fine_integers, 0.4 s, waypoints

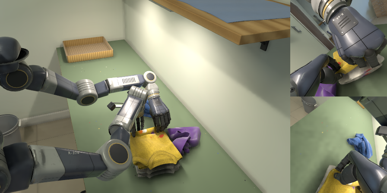R 483 177 847, -2 -27 -96, 7 96 -27, 4, tips 13 32 125, 17 50 125, 5 51 126, -12 48 122, -28 49 109. L 601 175 845, 2 -30 -95, -6 95 -30, 2, tips 15 -43 124, 21 -61 125, 4 -59 125, -13 -54 122, -28 -56 109. Base. Camera 308 -576 1563, 24 79 -56, 96 -28 1
48344,17724,84696,-1198,-31022,4289,353,1312,3191,12498,1747,4999,12524,478,5088,12557,-1248,4770,12175,-2793,4850,10923,60135,17530,84510,-993,30880,-4822,228,1531,-4255,12440,2095,-6096,12531,420,-5870,12544,-1275,-5352,12153,-2807,-5570,10905,0,0,0

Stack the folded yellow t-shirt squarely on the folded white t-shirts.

48338,17753,84676,-1207,-31019,4292,1470,1501,2960,12435,2111,6414,12654,412,6411,12552,-1259,6340,12237,-2851,6691,10981,60145,17545,84502,-991,30879,-4823,1613,1540,-2967,12440,2128,-6487,12534,410,-6543,12542,-1275,-6590,12150,-2759,-6561,10905,4,-4,-1
